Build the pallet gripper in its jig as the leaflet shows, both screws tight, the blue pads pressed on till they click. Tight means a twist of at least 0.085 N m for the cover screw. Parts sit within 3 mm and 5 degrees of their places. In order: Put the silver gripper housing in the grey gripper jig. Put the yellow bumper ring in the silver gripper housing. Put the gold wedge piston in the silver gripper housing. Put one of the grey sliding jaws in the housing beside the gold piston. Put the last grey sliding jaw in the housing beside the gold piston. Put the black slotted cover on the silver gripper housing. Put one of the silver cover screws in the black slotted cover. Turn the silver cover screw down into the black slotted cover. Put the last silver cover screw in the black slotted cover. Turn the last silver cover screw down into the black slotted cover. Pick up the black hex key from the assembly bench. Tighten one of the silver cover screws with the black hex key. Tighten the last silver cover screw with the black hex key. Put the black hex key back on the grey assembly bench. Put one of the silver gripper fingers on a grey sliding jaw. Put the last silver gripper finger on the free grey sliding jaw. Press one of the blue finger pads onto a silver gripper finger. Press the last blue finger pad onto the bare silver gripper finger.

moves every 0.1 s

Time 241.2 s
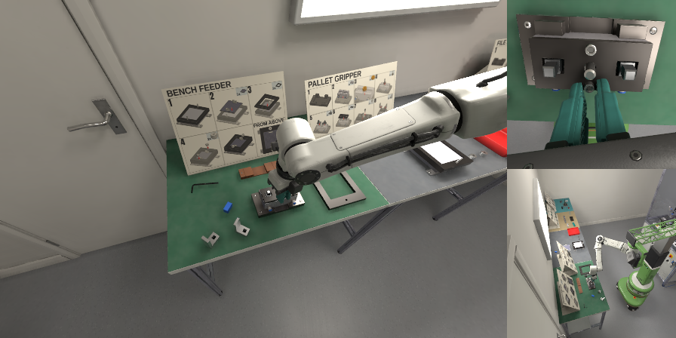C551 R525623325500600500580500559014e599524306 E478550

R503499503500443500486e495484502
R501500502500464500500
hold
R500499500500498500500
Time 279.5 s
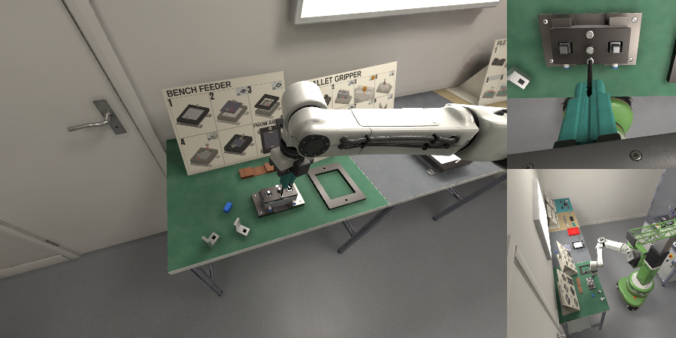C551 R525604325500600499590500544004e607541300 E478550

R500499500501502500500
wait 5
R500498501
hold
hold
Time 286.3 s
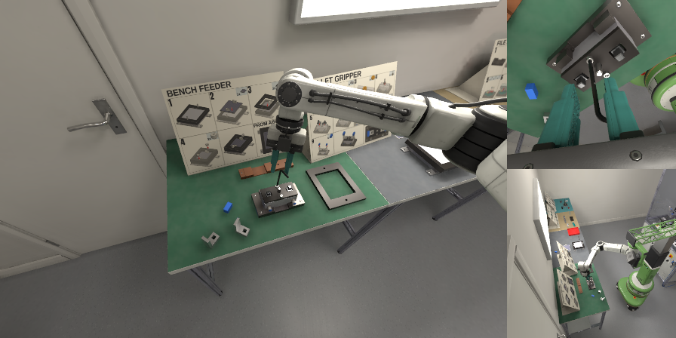C551 R522606338489594468594500467028e597546305 E478550

R503502500487530506500
R503502499488530508500e519516485
R502501498488530509500
R501501498489530510500
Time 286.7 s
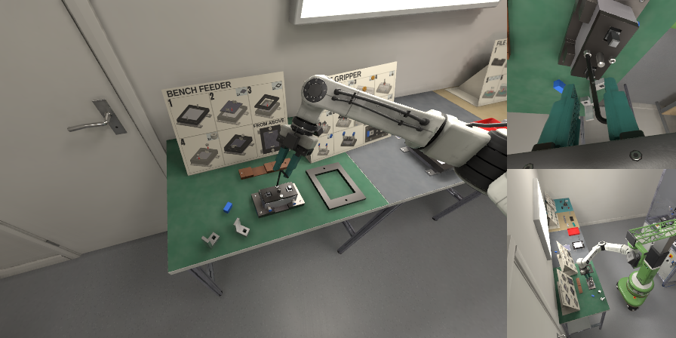C551 R523607337463585462571500430028e604553299 E478550

R499501497491528510472
R499500497495518507500
hold
hold
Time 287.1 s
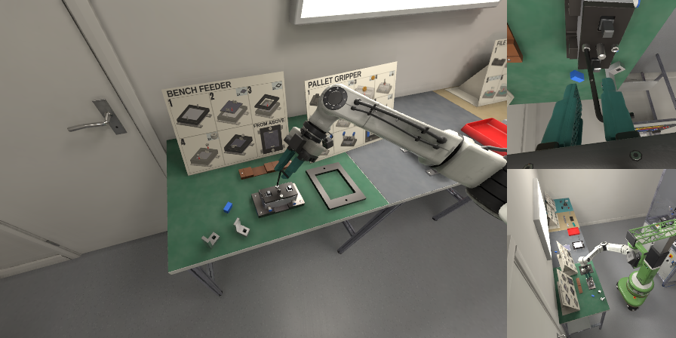C551 R523607336448579467554500416020e610560291 E478550

R500500500
hold
hold
hold
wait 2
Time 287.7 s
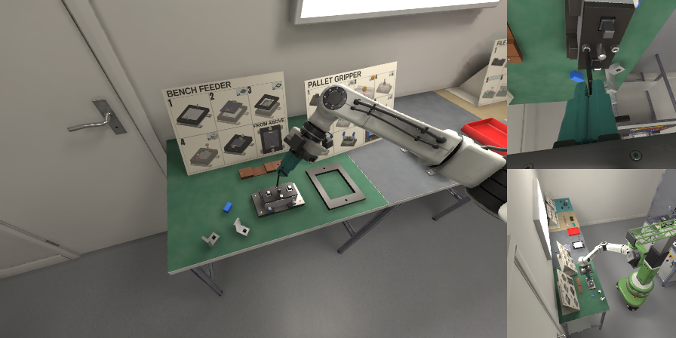C551 R523607336448579466554500416005e610560292 E478550

R500487500e503490503
R499475500501500499500
R493471500503498495500
R484476499506495491500
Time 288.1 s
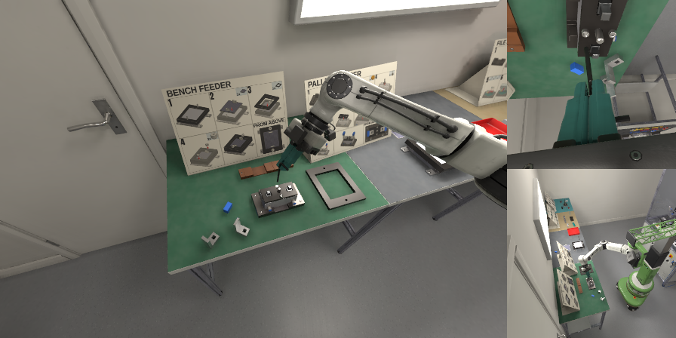C551 R522599336451581468555500417005e610554294 E478550

R473487500511493485500
R465497501515491480500e464467531
R461503501518489477500
R461502502520489478500
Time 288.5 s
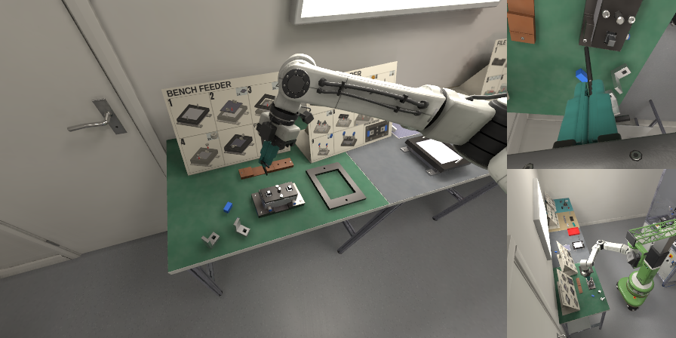C551 R508597337479596481566499425005e596541306 E478550

R460501502521489479500
R460500503521490480500
R459500504522490481500
R459499504523489481500e430480509
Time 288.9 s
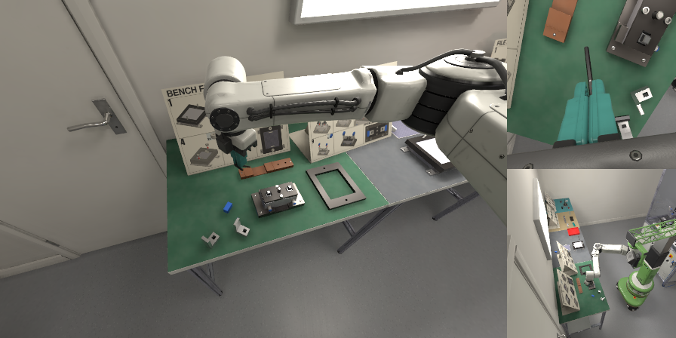C551 R491597338509599511577500436005e570532314 E478550

R458498504524489482500e430483503
R458497504524489483500e430488497
R458497504525489484500
R458499504525489486500
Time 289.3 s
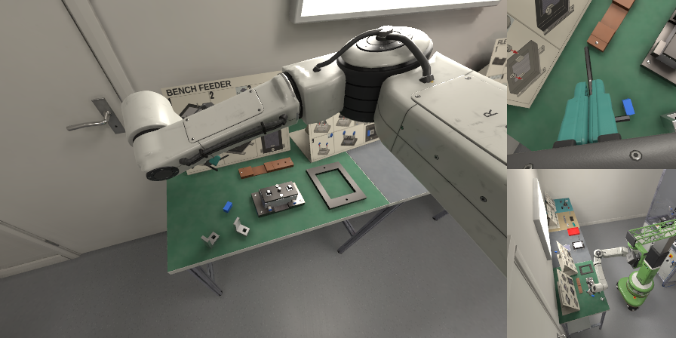C551 R473595340528584547586500449005e540525314 E478550

R461511503523490488500
R467525502520492490500e447518480
R480538501513495494500
R492545501506497497500
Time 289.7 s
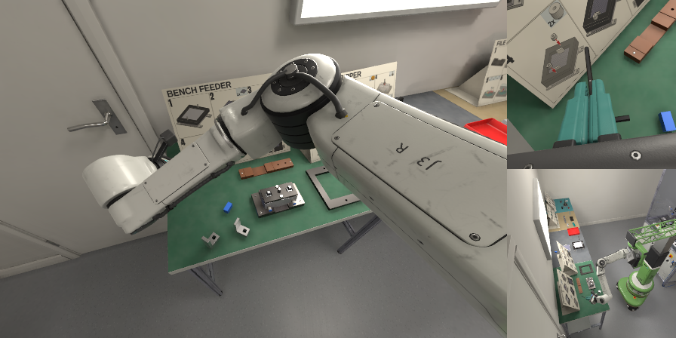C551 R459605341532563571591500459005e519533306 E478550

R499549501
R501546500
R502542500e493525491
R501537500
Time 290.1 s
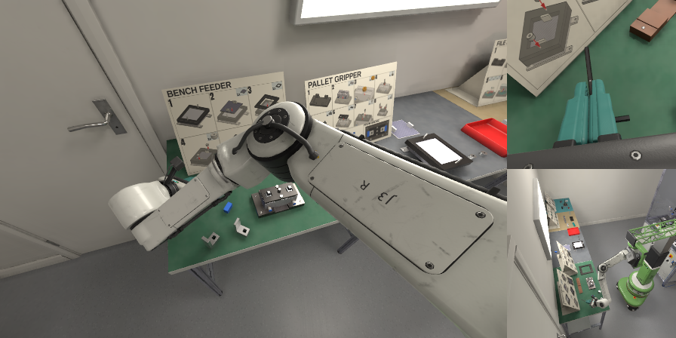C551 R459624341532561572592500460005e514546302 E478550

R501529499
R501521499
R500514500
R500511500
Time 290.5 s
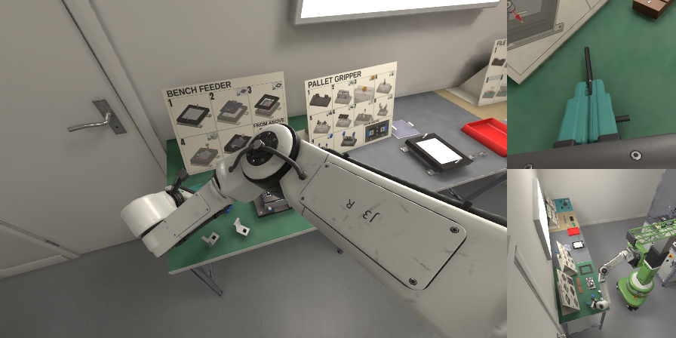C551 R459634341532562572592500460005e513552299 E478550

hold
hold
hold
R501500499500500500514
R501500499500500500513
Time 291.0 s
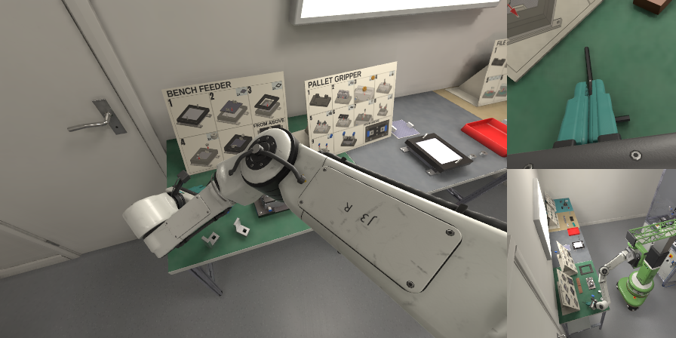C551 R459635341532562572592500460005e513553298 E478550

hold
R500500500
hold
hold
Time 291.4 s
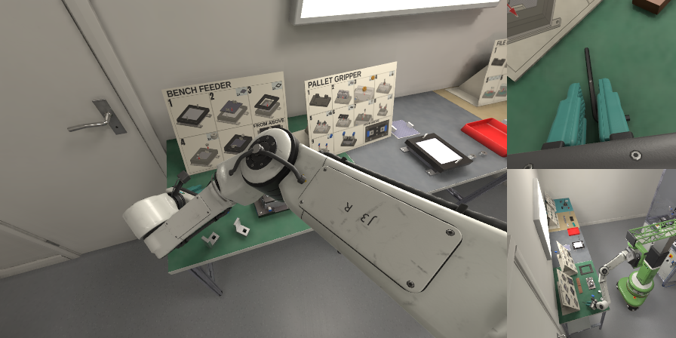C551 R459635341532562572592500460017e513553298 E478550

R500497502498500501500
R501491504494500503500
R503490507488500506500
R504494508480500509500
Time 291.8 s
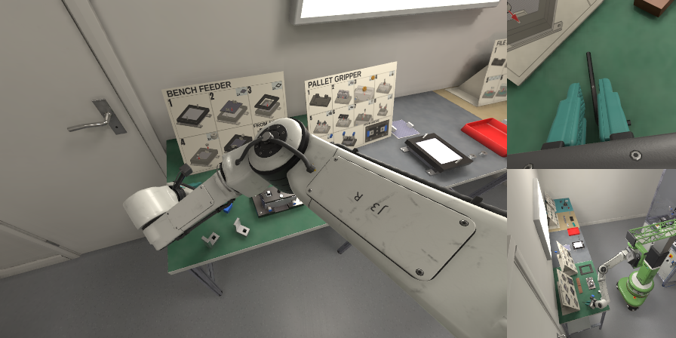C551 R459633342529569566592500460018e517550302 E478550

R503499507475500511500e530486518
R502501504473500512500
R500502500473500512500
R499502498473500512500
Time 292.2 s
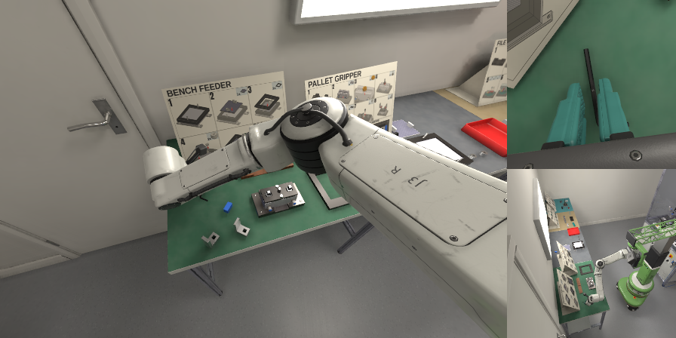C551 R460633344515592535592500460018e529546308 E478550

R498502496476500511500
R498502495480500509500
R498501495485500507500
R498501496489500505500
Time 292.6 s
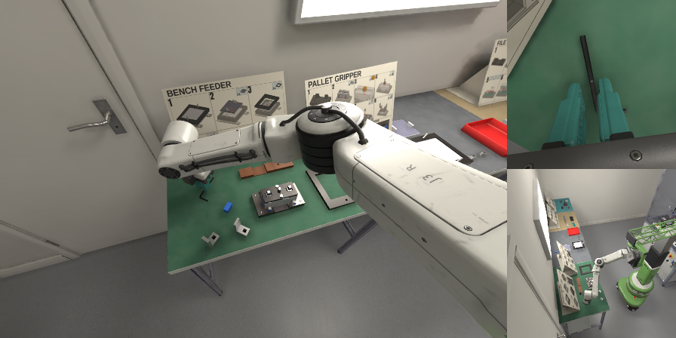C551 R459634342502600506592500460018e534548309 E478550

R500501498494500503500
hold
hold
hold
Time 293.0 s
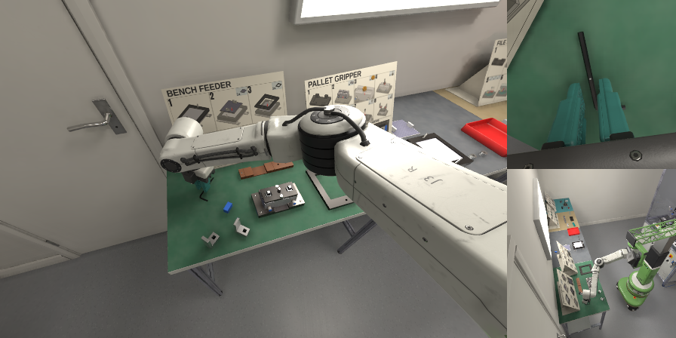C551 R459634342500600500592500460018e535549309 E478550

R500504499
R500509498
R500510498
R500507499
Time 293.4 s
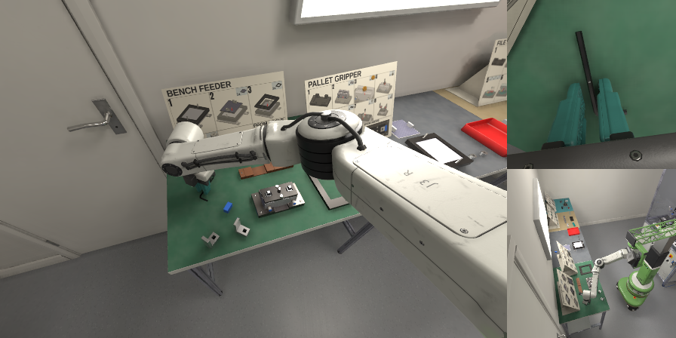C551 R459637341500600500592500460018e534551308 E478550

hold
hold
R500500500499500500482
Re498498500
